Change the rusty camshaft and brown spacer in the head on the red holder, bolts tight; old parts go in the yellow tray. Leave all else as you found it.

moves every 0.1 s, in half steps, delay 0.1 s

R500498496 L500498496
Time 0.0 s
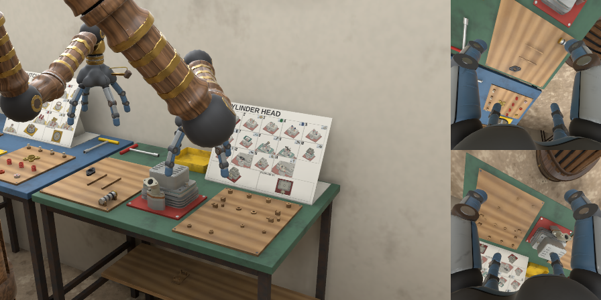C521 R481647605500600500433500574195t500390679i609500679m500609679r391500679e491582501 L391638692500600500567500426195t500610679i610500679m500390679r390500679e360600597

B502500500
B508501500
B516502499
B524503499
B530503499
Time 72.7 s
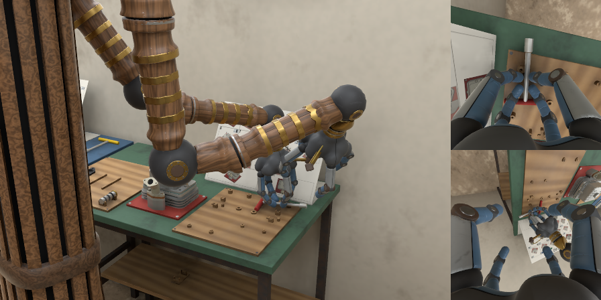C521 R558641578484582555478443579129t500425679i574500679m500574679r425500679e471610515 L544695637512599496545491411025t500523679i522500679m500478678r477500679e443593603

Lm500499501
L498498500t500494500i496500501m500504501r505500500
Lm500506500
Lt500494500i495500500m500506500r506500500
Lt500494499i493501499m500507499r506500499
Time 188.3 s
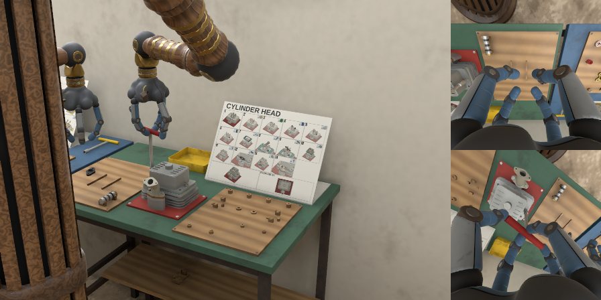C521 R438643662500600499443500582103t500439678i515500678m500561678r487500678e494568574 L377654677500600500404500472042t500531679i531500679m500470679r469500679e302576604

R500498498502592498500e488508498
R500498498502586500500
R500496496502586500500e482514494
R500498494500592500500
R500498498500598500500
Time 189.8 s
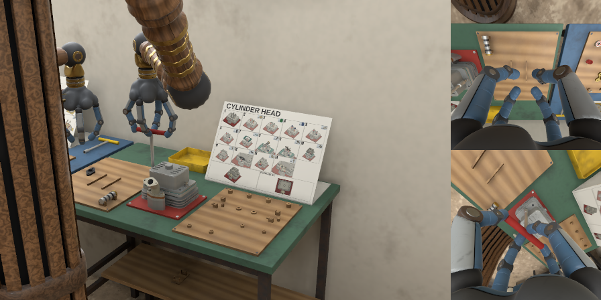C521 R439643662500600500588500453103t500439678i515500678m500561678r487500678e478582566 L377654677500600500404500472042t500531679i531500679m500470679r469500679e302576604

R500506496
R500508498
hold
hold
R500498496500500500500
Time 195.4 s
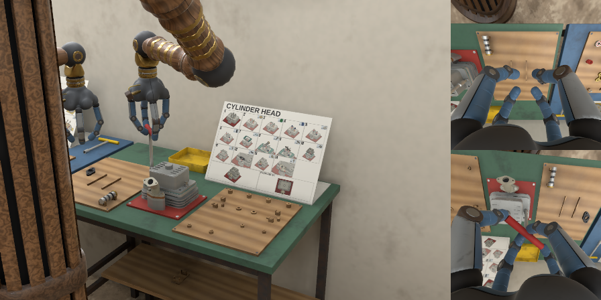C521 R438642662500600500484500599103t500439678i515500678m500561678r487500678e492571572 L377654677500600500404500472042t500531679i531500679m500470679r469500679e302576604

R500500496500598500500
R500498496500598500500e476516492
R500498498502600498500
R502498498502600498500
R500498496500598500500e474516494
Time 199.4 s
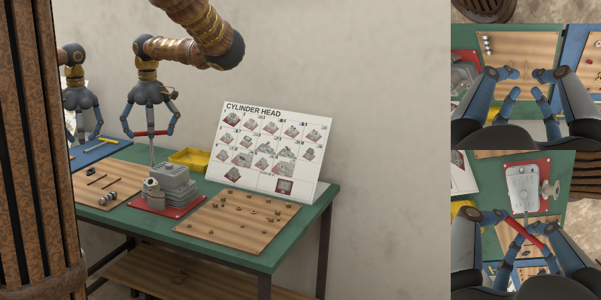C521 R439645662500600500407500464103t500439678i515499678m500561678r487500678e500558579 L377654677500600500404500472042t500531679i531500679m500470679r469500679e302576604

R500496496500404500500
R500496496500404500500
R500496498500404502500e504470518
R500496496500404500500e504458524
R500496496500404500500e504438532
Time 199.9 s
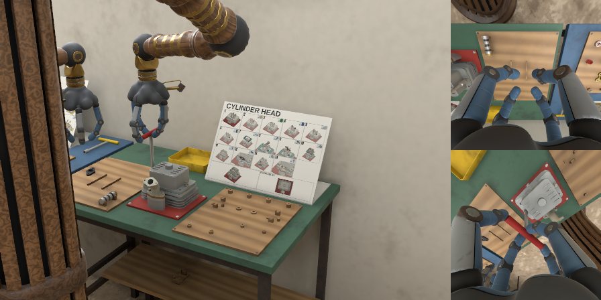C521 R439645662500600500473500404103t500439678i515499678m500561678r487500678e502550583 L377654677500600500404500472042t500531679i531500679m500470679r469500679e302576604

R500496498500420502500e503428536
R502494498500464502500
R502492498500502500500e496484510
R500486496
R500484496500516500500e496508498
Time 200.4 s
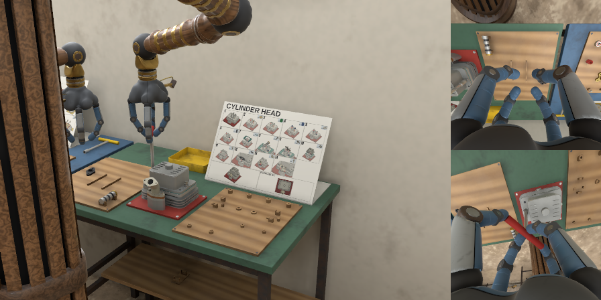C521 R439644662500600500505500400103t500439678i515499678m500561678r487500678e504539588 L377654677500600500404500472042t500531679i531500679m500470679r469500679e302576604

R500490496500550500500e494544482
R500494496500582500500e490552480
R500498496500594500500
R498498498500596500500
R498500496500596500500e488520494
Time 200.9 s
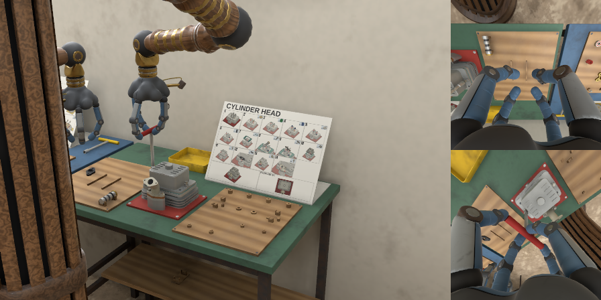C521 R439642662500600499438499422103t500439678i515499678m500561678r487500678e503550583 L377654677500600500404500472042t500531679i531500679m500470679r469500679e302576604

R500498496500594498500
R500496496500594498500
R498496496502594500500
R500498496502594500500e488522492
R500498498500598500500
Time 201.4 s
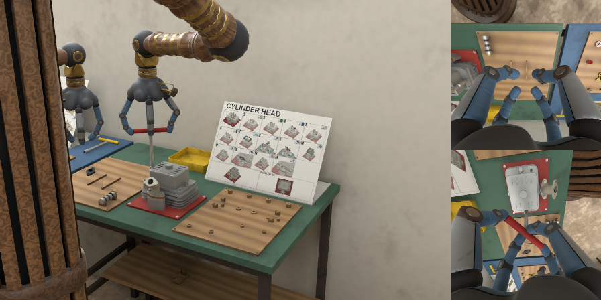C521 R438642662500600500400500502103t500439678i515499678m500561678r487500678e501556580 L377654677500600500404500472042t500531679i531500679m500470679r469500679e302576604

R500498498500598500500
R498500496500598500500e482522494
R500498496500600498500
R500496498500600498500
R500498496500598500500e480524492
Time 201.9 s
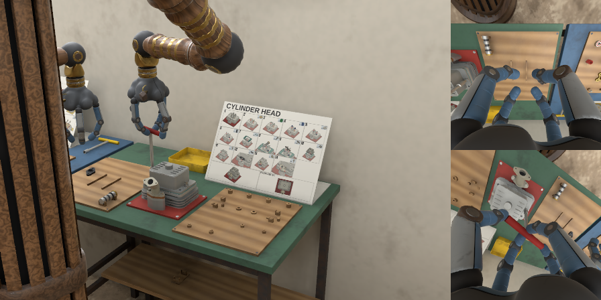C521 R439642663500600500445500583103t500439678i515499678m500561678r487500678e497563576 L377654677500600500404500472042t500531679i531500679m500470679r469500679e302576604

R500498496500598500500
R500498496502598500500
R500498496502600498500e478520490
R500498496500600498500
R500496498500598500500
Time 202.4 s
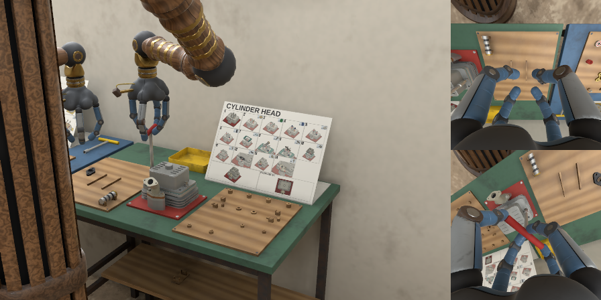C521 R439642663500600500537500593103t500439678i515499678m500561678r487500678e492570573 L377653677500600500404500472042t500531679i531500679m500470679r469500679e302576604

R500500496502598500500e478522490
R500498496502598498500
R500498496500598498500t501530491r532500475
R500498496500600500500e474516492
R500498496502600500500
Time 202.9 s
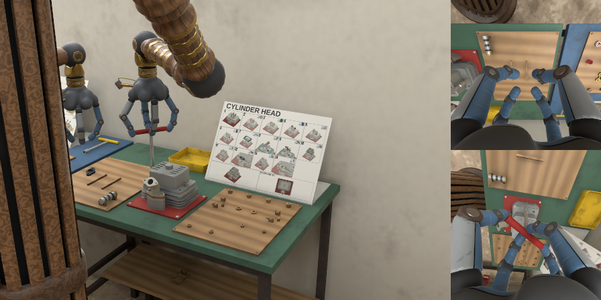C521 R439642663500600499597500523103t500439678i515499678m500561678r487500678e486577569 L377654677500600500404500472042t500531679i531500679m500470679r469500679e302576604

R500498496502598498500
R500496496500598498500e474512494
R498498496500576500500
R500502496502536500500
R500506494e486504498
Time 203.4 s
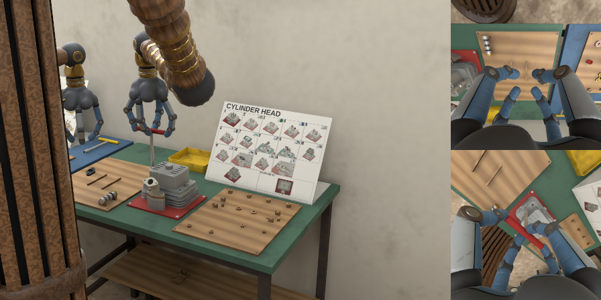C521 R439643662500600500588500452103t500439678i515499678m500561678r487500678e480581566 L377654677500600500404500472042t500531679i531500679m500470679r469500679e302576604

R500508496
R498506496
R500502498
hold
hold
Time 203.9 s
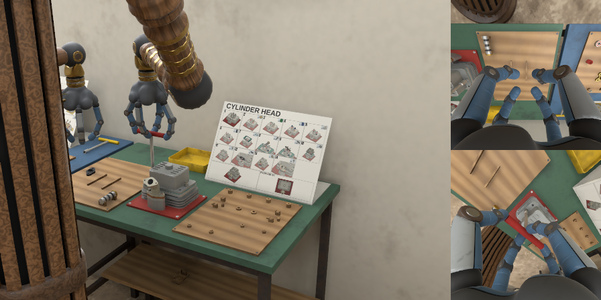C521 R439645662500600500588500452103t500439678i515499678m500561678r487500678e479582566 L377654677500600500404500472042t500531679i531500679m500470679r469500679e302576604

hold
R500496496500458500500
R500496496500414500500
R500496498500400500500
R500496498500400500500e526476520
R500496498500398500500
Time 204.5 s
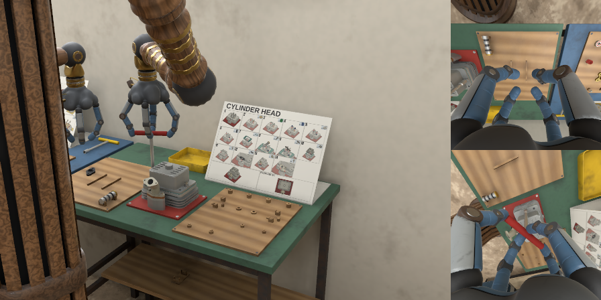C521 R438645662500600500599500512103t500439678i515499678m500561678r487500678e484578568 L377654677500600500404500472042t500531679i531500679m500470679r469500679e302576604

R502496498500398502500
R502496496500400502500e522476518
R500496496500400500500
R500496498500400500500
R500496498500400500500e518470522
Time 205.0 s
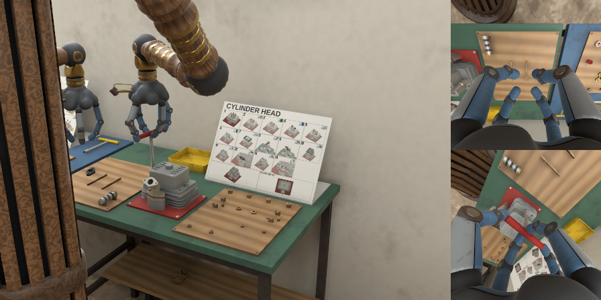C521 R439645662500600500546500589103t500439678i515499678m500561678r487500678e490573571 L377654677500600500404500472042t500531679i531500679m500470679r469500679e302576604

R500496498500400500500
R500496498500398500500
R498496498500398502500e516470520
R500496496500400502500
R500496496500400500500
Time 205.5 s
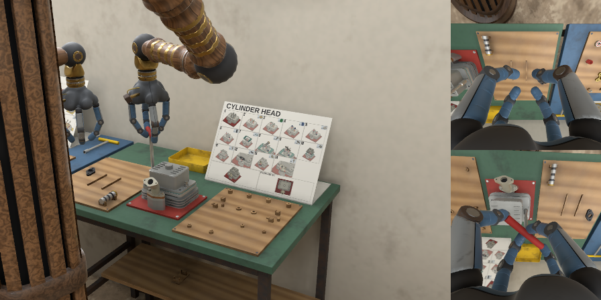C521 R439645663500600500451500587103t500439678i515499678m500561678r487500678e496565576 L377654677500600500404500472042t500531679i531500679m500470679r469500679e302576604

R498496496500402500500e510470518
R500496498500404502500
R500496498500404502500
R500496496500404500500e506472518
R498496494500404500500
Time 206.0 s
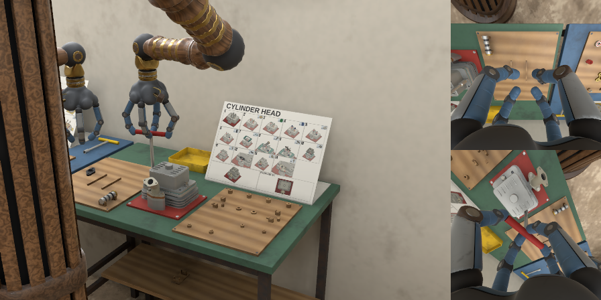C521 R439645663500600500401500512103t500439678i515499678m500561678r487500678e500558579 L377654677500600500404500472042t500531679i531500679m500470679r469500679e302576604

R500496496500404502500
R500496496500404502500e504472516
R500496496500404500500
R500496496500404500500e502462522
R500496498500404502500
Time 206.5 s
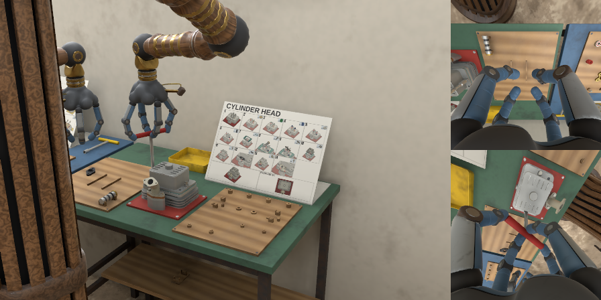C521 R438645662500600500432500427103t500439678i515499678m500561678r487500678e502550583 L377654677500600500404500472042t500531679i531500679m500470679r469500679e302576604

R500496498500404502500e500472516
R500496496500404500500e498452524
R500496496500416500500e495432534
R500494498
R502492498500500500500e496486508
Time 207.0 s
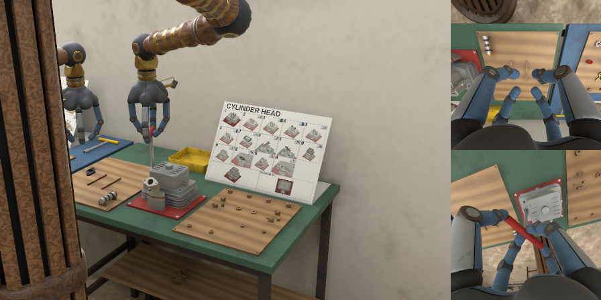C521 R439645662501600500508500400103t500439678i515500678m500561678r487500678e503538589 L377654677500600500404500472042t500531679i531500679m500470679r469500679e302576604

R502488496e500494502
R502484496502514502500e502502500
R500488496500548502500e498548480
R498492496500584500500e485596460
R500498494500598500500e479590464
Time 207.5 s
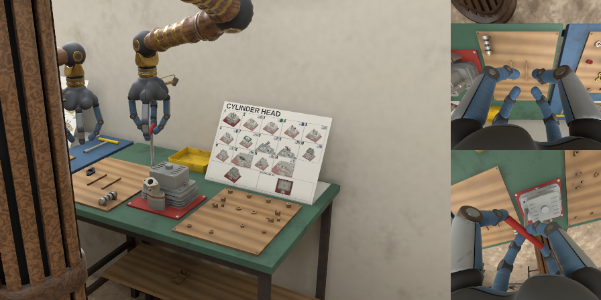C521 R438642663499600500481500402103t500439678i515499678m500561678r487500678e504547584 L377654677500600500404500472042t500531679i531500679m500470679r469500679e302576604

R500500496500598498500
R500500498500596498500
R498500496500594498500
R500498496500596500500
R500498498502598500500e484522492
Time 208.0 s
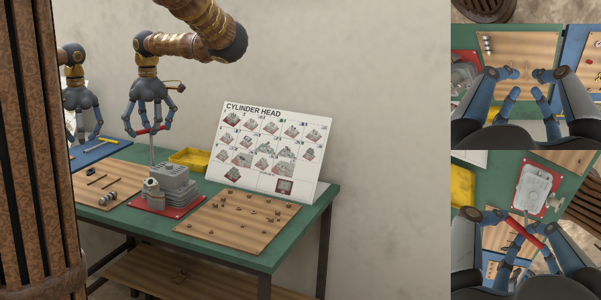C521 R438642662500600499410500457103t500439678i515499678m500561678r487500678e500559579 L377654677500600500404500472042t500531679i531500679m500470679r469500679e302576604

R500498496500598498500
R498498496500598500500
R500498496500600500500
R500498496500600498500t501529491i462500470m500459486r532499476e480522492
R500498496500596498500
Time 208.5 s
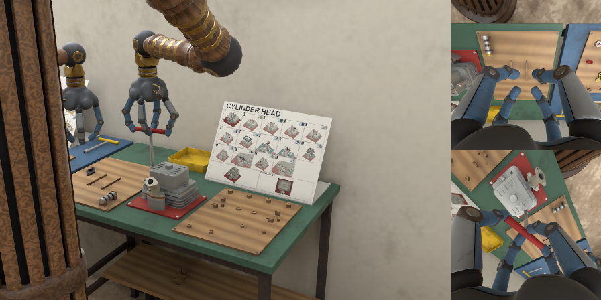C521 R439642663500600500413500550103t500439678i515499678m500561678r487500678e496566575 L377654677500600500404500472042t500531679i531500679m500470679r469500679e302576604

R500498498500588500500
R500498498502582500500e488508498
R500498496502586498500
R502496496500594500500e482514494
R500498494500598500500
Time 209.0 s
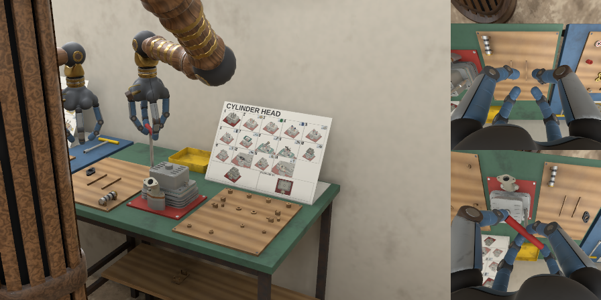C521 R439642663500600500482500598103t500439678i515500678m500561678r487500678e492571572 L377654677500600500404500472042t500531679i531500679m500470679r469500679e302576604

R500498496500598498500
R500498496500598500500e476518492
R500498498502598500500
R500498496502600498500
R498498494500600498500e474514494
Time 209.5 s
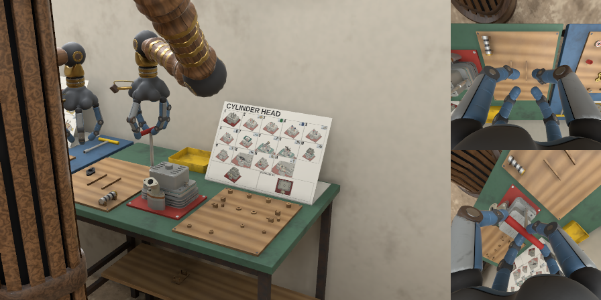C521 R439642663500600500570500571103t500439678i515500678m500561678r487500678e485577569 L377654677500600500404500472042t500531679i531500679m500470679r469500679e302576604

R498498496500598500500
R500496498502598500500
R500498496502598498500
R500498496500598498500e474510496
R500500494500590500500
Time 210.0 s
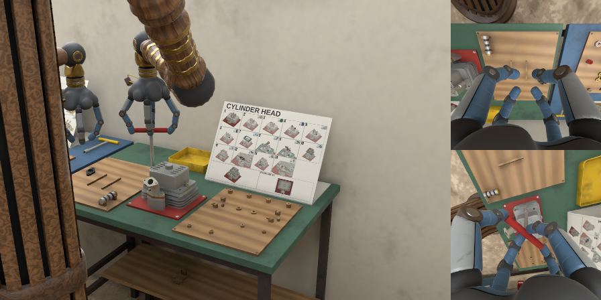C521 R439642662500600500599500483103t500439678i515500678m500561678r487500678e478582566 L377654677500600500404500472042t500531679i531500679m500470679r469500679e302576604

R500500496502552500500
R500502496500516498500
R500506498
R498508498
R498504496502498500500
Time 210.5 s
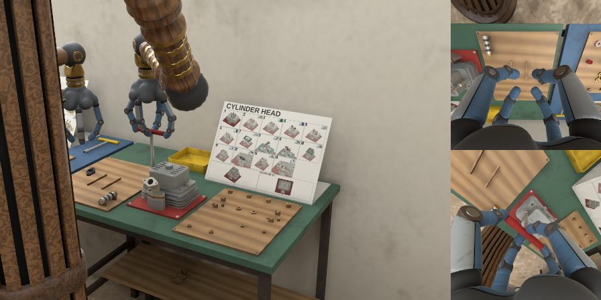C521 R439644663500600499587500451103t500439678i515500678m500561678r487500678e476583565 L377654677500600500404500472042t500531679i531500679m500470679r469500679e302576604

Rt501529492i463500471m502459487
hold
R500498496500500500500
R500498496500490500500
R500496498500454500500
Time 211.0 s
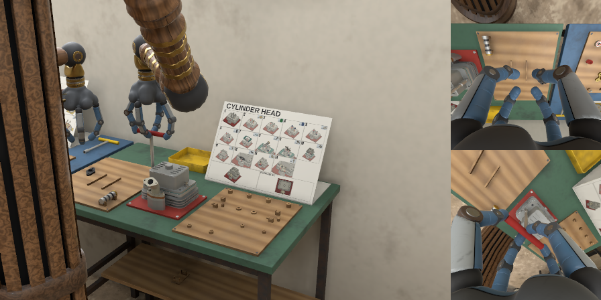C521 R439644662500600500588500453103t500439678i515500678m500561678r487500678e476583565 L377654676500600500404500472042t500531679i531500679m500470679r469500679e302576604

R502496498500416500500e522480516
R502496498500400500500t501530491
R502496498500400502500
R500496496500400502500
R500496496500400500500e526476520
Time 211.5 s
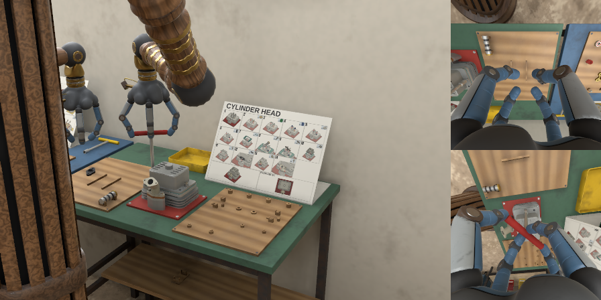C521 R439644662500600500595500533103t500439678i515500678m500561678r487500678e483579567 L377654677500600500404500472042t500531679i531500679m500470679r469500679e302576604

R500496498500400500500
R500496498500398502500
R500496498500398502500
R500496496500400500500e520470520
R500496496500400500500
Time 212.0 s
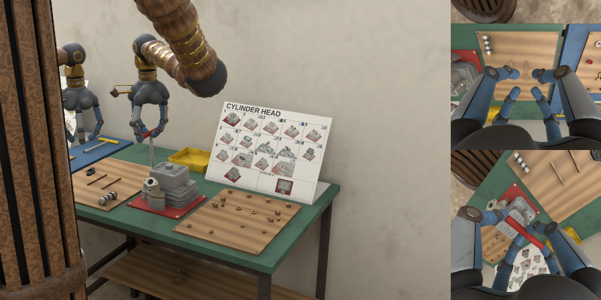C521 R439644663500600500525500597103t500439678i515500678m500561678r487500678e490573571 L377654677500600500404500472042t500531679i531500679m500470679r469500679e302576604

R500496498500400500500
R500496498500400500500e518470522
R500496498500400500500
R500496496500400502500
R498496496500400502500
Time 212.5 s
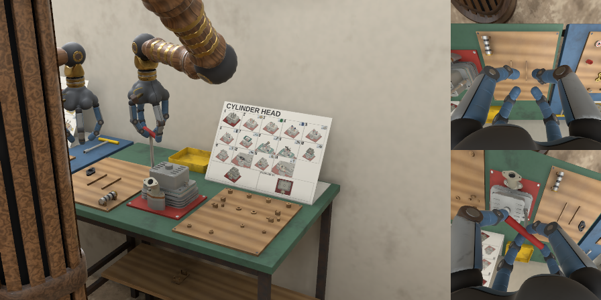C521 R439644662501600500434500575103t500439678i515500678m500561678r487500678e496566575 L377654677500600500404500472042t500531679i531500679m500470679r469500679e302576604

R500496496500398500500e512468520
R500496496500400500500
R500496498500402502500
R500496496500404502500e508470518
R500496496500404500500
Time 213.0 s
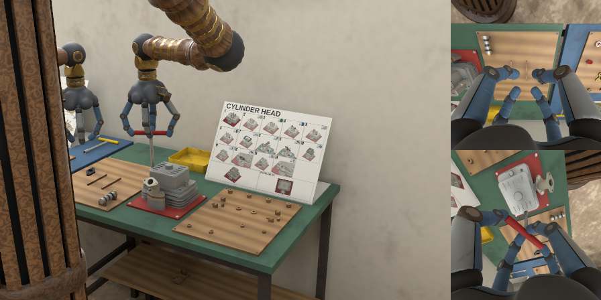C521 R439644663500600500401500489103t500439678i515500678m500561678r487500678e500558579 L377654677500600500404500472042t500531679i531500679m500470679r469500679e302576604

R500496496500404500500
R500496496500404500500
R500496498500404502500e504472516
R500496496500404500500
R500496496500404500500
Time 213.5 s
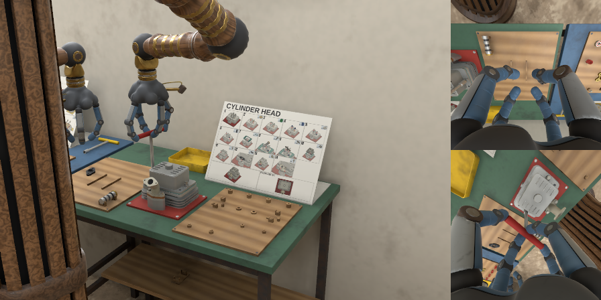C521 R439644662500600500450500414103t500439678i515500678m500562678r487500678e502551582 L377654677500600500404500472042t500531679i531500679m500470679r469500679e302576604

R500496496500406500500
R500496498500406500500e500470516
R498496496500402502500e503434534
R500496496500400502500e497400548
R502498498500432500500e489412540
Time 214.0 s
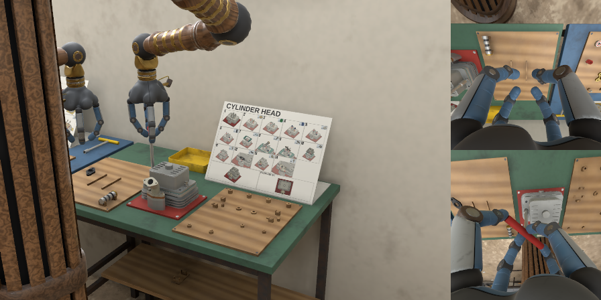C521 R438644662500600500540500408103t500439678i515500678m500562678r487500678e503537589 L377654676500600500404500472042t500531679i531500679m500470679r469500679e302576604

R504500500500484500500e486456522
R502500496500508502500
R502500496
Rt501529491i463499472m502459486r532500476
hold
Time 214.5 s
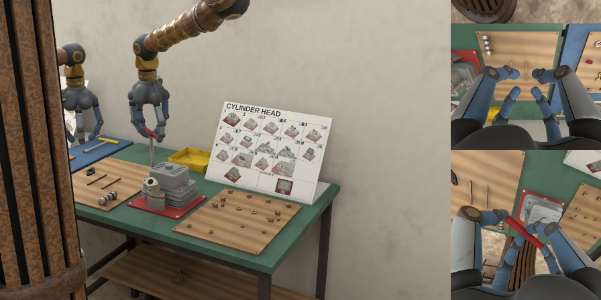C521 R439645662500600500554500416103t500439678i515500678m500562678r487500678e503531591 L377653676500600500404500472042t500531679i531500679m500470679r469500679e302576604

hold
R500498496
R500492496
R500488498
R500484498
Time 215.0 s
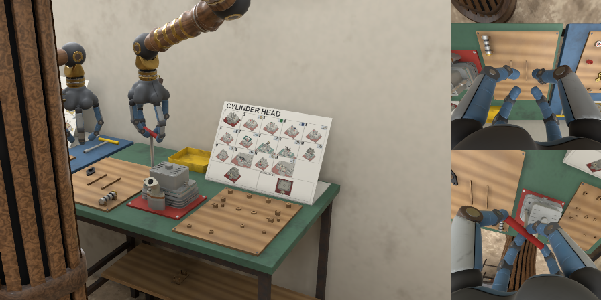C521 R439644662500600500554500416103t500439678i515500678m500561678r487500678e503530591 L377654677500600500404500472042t500531679i531500679m500470679r469500679e302576604

R500480496
R498474496
R498474496500524500500e502510496
R500474498500564500500e506534486
R500474498500588500500
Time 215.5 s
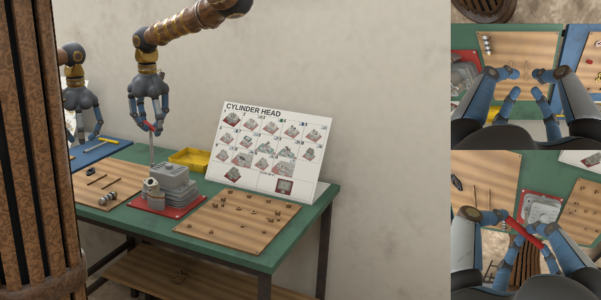C521 R438638662500600500533500406103t500439678i515500678m500561678r487500678e506532590 L377654677500600500404500472042t500531679i531500679m500470679r469500679e302576604

R500470498500592500500
R498466496500592498500
R500466496500594498500e500496502
R500466498500592500500e500494502
R500472490500590500500e504500498
